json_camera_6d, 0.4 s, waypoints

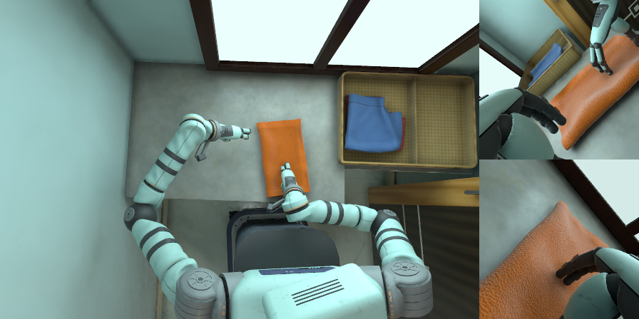R 155 70 1227, -1 11 99, -2 -99 11, 70, tips 12 -2 104, 18 80 105, 3 81 105. L -9 -72 1158, 17 9 98, -98 16 15, 45, tips 13 -11 105, 18 -68 106, 3 -68 105. Base. Camera 1989, 0 -11 -99
{"right": {"position": [0.155, 0.070, 1.227], "rotation": [-1.000, 0.019, -0.008, -0.019, -0.993, 0.113], "gripper": 0.070, "thumb": [0.012, -0.002, 0.104], "index": [0.018, 0.080, 0.105], "middle": [0.003, 0.081, 0.105]}, "left": {"position": [-0.009, -0.072, 1.158], "rotation": [0.142, 0.984, -0.111, -0.976, 0.158, 0.152], "gripper": 0.045, "thumb": [0.013, -0.011, 0.105], "index": [0.018, -0.068, 0.106], "middle": [0.003, -0.068, 0.105]}, "base": [0.000, 0.000, 0.000]}

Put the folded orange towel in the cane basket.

{"right": {"position": [0.154, 0.070, 1.230], "rotation": [-1.000, 0.018, -0.008, -0.019, -0.993, 0.114], "gripper": 0.060, "thumb": [0.013, 0.004, 0.104], "index": [0.018, 0.077, 0.105], "middle": [0.003, 0.076, 0.105]}, "left": {"position": [-0.009, -0.072, 1.158], "rotation": [0.142, 0.984, -0.111, -0.976, 0.158, 0.153], "gripper": 0.045, "thumb": [0.013, -0.010, 0.104], "index": [0.018, -0.067, 0.106], "middle": [0.003, -0.068, 0.105]}, "base": [0.000, 0.000, 0.000]}
